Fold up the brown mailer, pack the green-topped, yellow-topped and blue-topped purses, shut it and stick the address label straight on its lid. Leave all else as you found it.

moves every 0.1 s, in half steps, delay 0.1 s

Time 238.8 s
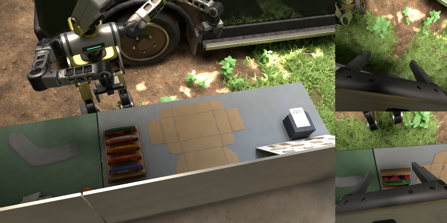C559 R441793445500600500593500536110e370750439 L572797554500600500593500537110e511747592

B507500528
L501500502 B511500545
L500500503 B515501557
R501500502 L500500503 B517501565
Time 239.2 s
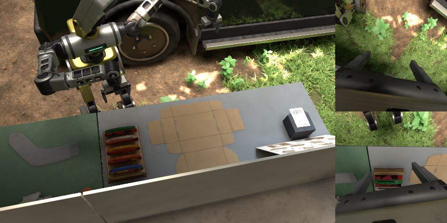C559 R451793446500600500589500546110e379750434 L571797567500600500589500546110e507747597

B517501570
R501500502 B517501570
B516501565
B514501556
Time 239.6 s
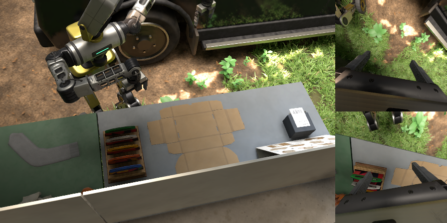C559 R473792451500600500578500563110e404750424 L565797595500600500578500563110e496747611

B511501545
R499500498 B508500530
L500500497 B504500514
R497500497
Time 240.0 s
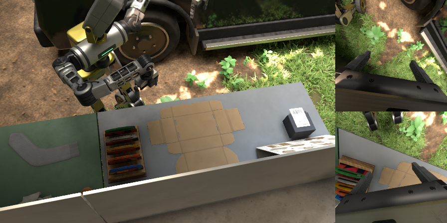C559 R485793456500600500569500572110e423750421 L559797609500600500569500572110e487747619

L500500497
hold
hold
hold
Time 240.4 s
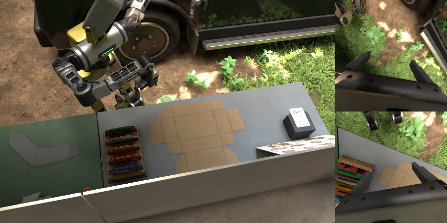C559 R485793456500600500570500572110e423750421 L559797609500600500570500572110e488747619

R515510459493512501500
R532518419488522502480
R538522404487526503500
R536522406486526501461
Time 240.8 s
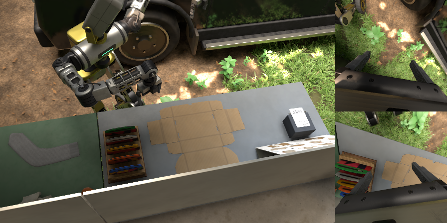C559 R490796442498600493578505562090e424752421 L559797609500600500570500572110e488747619

R536524406484526500500
R536526406486526501481e521512513
R536532408486526501500e529512520
R534538410484526500482
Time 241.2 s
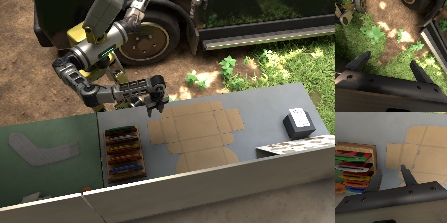C559 R497800425495599485588511547052e428754423 L559797609500600500570500572110e488747619

R533544414486524499500
R531546421487522500466
R525538438490516500500
R517526460493510501500
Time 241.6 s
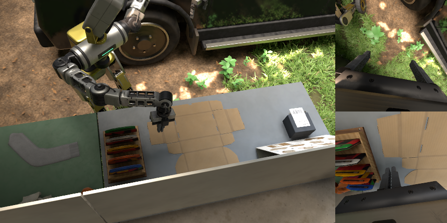C559 R503810407491597477594516529000e436760428 L559797609500600500570500572110e488747619

R513520471494508499500
R513520471494508499500
R513520471494508499500
R509516477494506499500
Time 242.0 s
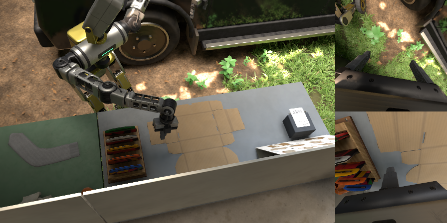C559 R506814400489596474596517523000e442766435 L559797609500600500570500572110e488747619

R504508489e530520546
R502502496e517508530
hold
hold
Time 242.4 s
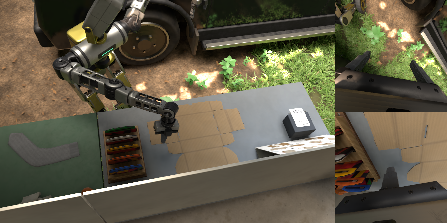C559 R507816398489596473596517520000e448769442 L559797609500600500570500572110e488747619

hold
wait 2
L502502499
L507506496499500498500
Re503502503 L515512490495498497500
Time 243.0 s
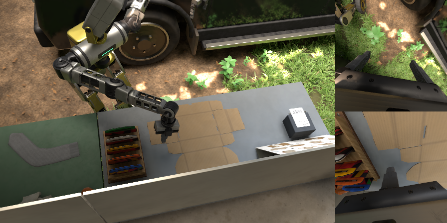C559 R507816398489596473596517521000e448769442 L559797609500600500570500572110e488747619

Re505504509 L526520484492498494500e515528506
Re506506511 L537526475488496492500e521540506
Re506506511 L548530463485496489500e528546503
Re506506511 L556534451484496487500e536550499
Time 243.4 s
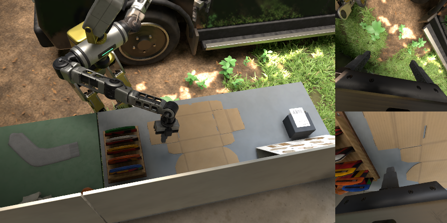C559 R507816398489596473596517521000e448769442 L566802604505600493568502574110e493754620

Re506506511 L563534438481496487500e541556493
Re506506511 L571532423479494484500e547558485
Re506506511 L579524407478494482500e553560477
Re506506511 L583514390475496482500e559558465
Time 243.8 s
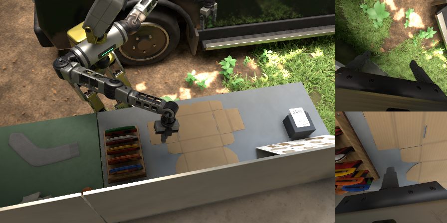C559 R507816398489596473596517521000e448769442 L580809590517596479565505575110e503767616

Re506506511 L583502375474498480500e561552455
Re506506511 L581492359474498480500
Re506506511 L571486346478502482500
Re506506511 L557492339484510484500e562526421
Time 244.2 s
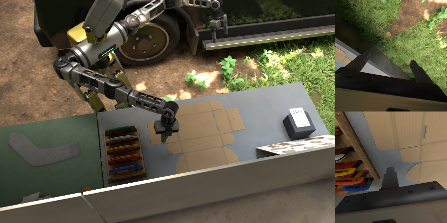C559 R507816398489596473596517521000e448769442 L598809561529587461565511575110e517778604

Re506506511 L538506335494520487500e557512415
Re506506511 L518516335504526489500e552502408
Re506506511 L504520341511530488500e543496405
Re506506511 L497514348517532486500e537488403
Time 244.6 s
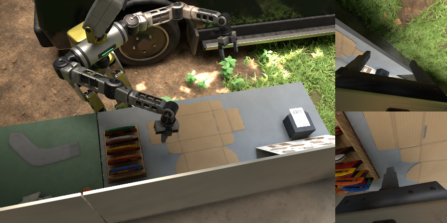C559 R507816398489596473596517521000e448769442 L605810530530584455575508565110e526779589

Re506506511 L490500355519532482500e529480403
Re506506511 L487490368519530479500e519474409
Re506506511 L486480382518528478500e511470416
Re506506511 L485472393518524478500e505468421
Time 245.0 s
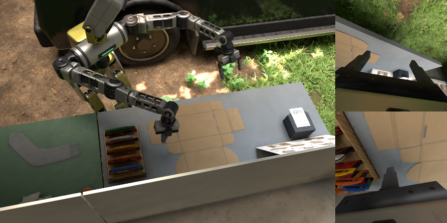C559 R507816398489596473596517521000e448769442 L603810496531586460589488543110e533774564

Re506506511 L486470408515522477500e500468430
Re506506511 L486468421513520479500e496468441
Re506506511 L489468436512514480500e493472451
Re506506511 L489472449512512483500e493476459
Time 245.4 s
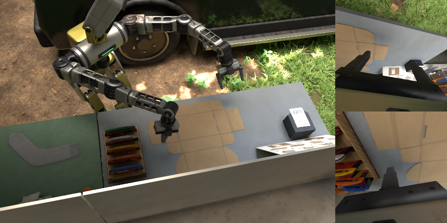C559 R507816398489596473596517521000e448769442 L600803476539585464591469526110e533767550

Re506506511 L491478464508508488500e494482471
Re506506511 L495484475504506492500e496488483
Re506506511 L498492488502504496500
Re506506511
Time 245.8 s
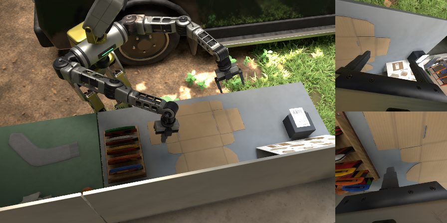C559 R507816398489596473596517521000e448769442 L598799469544583466590460519110e532764546

Re506506511
Re506506511
Re506506511
Re506506511
Re506506511
R500512500 L500512500
R502544499 L500542500
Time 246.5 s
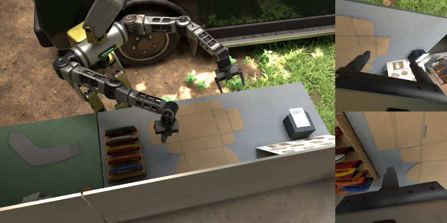C559 R507817398489596473596517521000e447769442 L598800469544583466590460519110e532765545

R502574499 L500570497500498500473
R502584499501502502500 L500582497
R502568499 L500580500500500497460
R501536502 L500578500499500498472
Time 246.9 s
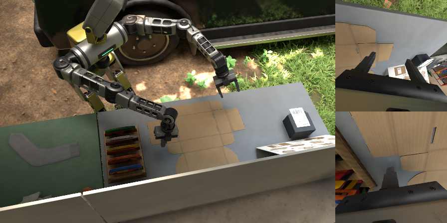C559 R507831397488596473596518520000e447775441 L598814468545583466589460519069e533770546

R500510500 L499578498500500500460e500530497
Re498496494 L499578498500500500460e501526494
L499566498500500500474
L500534500
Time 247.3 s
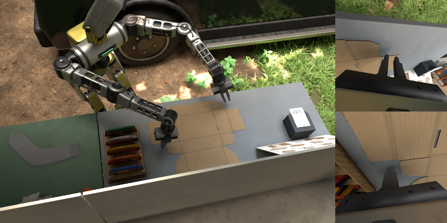C559 R507834398488596473596518520000e449779443 L598831468545583466589459519001e533777546

L500508500
L500498500
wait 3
R500504500 L500504500
R500508500e495500491 L500508500
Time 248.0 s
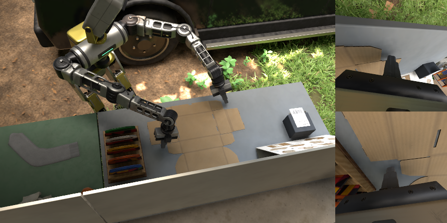C559 R507834398488596473596518520000e449779443 L598833468545583466589459519000e533779546

R500512500e494500489 L500512500
R499510498 L500512500
R500512500 L500512500
R501512502 L500512500
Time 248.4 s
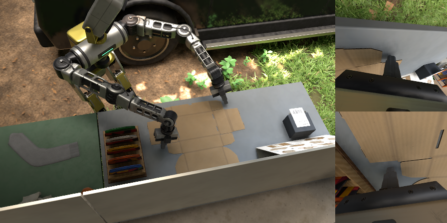C559 R507836397488596473596518520000e448780443 L598835468545583466589459519000e533780546

R501512502 L500512500
R500514500 L500514500
R502502499 L500502500
hold
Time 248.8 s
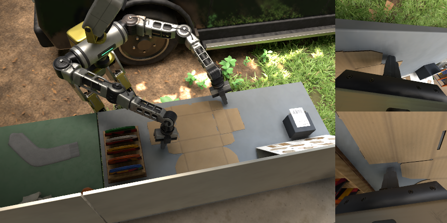C559 R507837397489595473597517520000e449781444 L598836468546582466589459520000e533780546

hold
R500502500
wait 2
R507502505494498499500e489492480 L494504492
R515502511490498498500e486482470 L490506488
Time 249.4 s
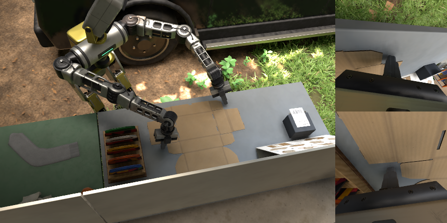C559 R507837397488596473596517520000e449781444 L598836468545583466589459519000e533780546

R518504519490496498500 L485506494
R513504525492496499500 L485508510
R508506545499498498500 L485508535
R503506560506500498500 L487508557
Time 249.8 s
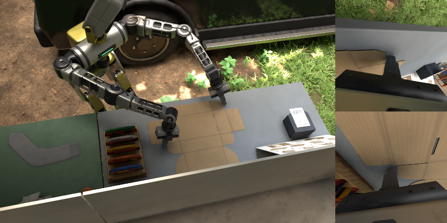C559 R510837401490593465596518520000e446776438 L595836468546582466589459519000e533779550

R500506570508500501500 L495508569501500502500
R500506572510500502500 L497510569
R502506571510500502500 L502514568
R502506571508500501500e504488505 L502518568
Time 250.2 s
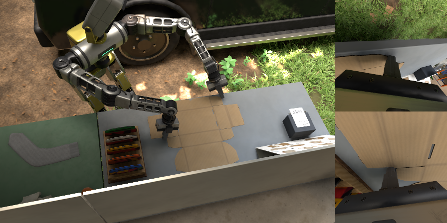C559 R509837412489594468596518520000e444774436 L594836480546582465589459520000e534779561

R503506573508500501500e501484507 L503524570
R501506574e504488507 L502524566
R502506571 L499516552
R500506570 L497510541
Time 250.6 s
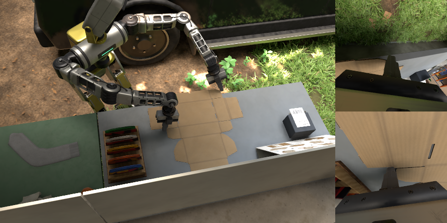C559 R508837426488595471596518520000e445770437 L595839495546582466589459520000e532780575

R503506560 L498504523
R503504544 L498502507
R498500517 L508494504
R495490494 L516478510
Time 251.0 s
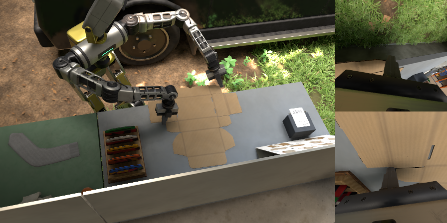C559 R508837434488595471596519520000e445769438 L596840501546583467589459520000e531780577

R495460478505500496500 L515444511
R498438476504498492500 L501418504501500502500
R507452474505496481500 L465432495505500512500e498470501
R516482469507494471510 L433466488509498521516
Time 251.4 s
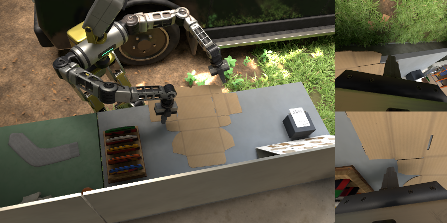C559 R507829431491596473596515521000e442765434 L598829502545583467589460519000e531777579

R520498465509494467500 L410492486513496528500
R520500465509492467508 L398504483514496533529
R522498467508492465500e454502457 L394508484515496534500
R522498467508494465507e455504462 L392510482515494534521
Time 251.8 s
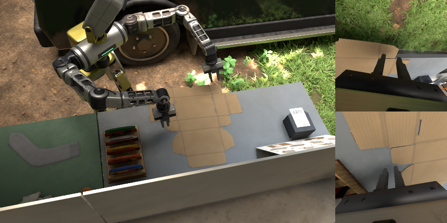C559 R511827423518596480595488527016e430764421 L577825499525594476596479518038e531773576

R520498465508494465500e453514461 L392512482514494533500
R520498465509492467508e455520464 L396520484511496530518
R520496465509492467500e456520469 L405538485508498519500
R520494465508492465507 L419552489
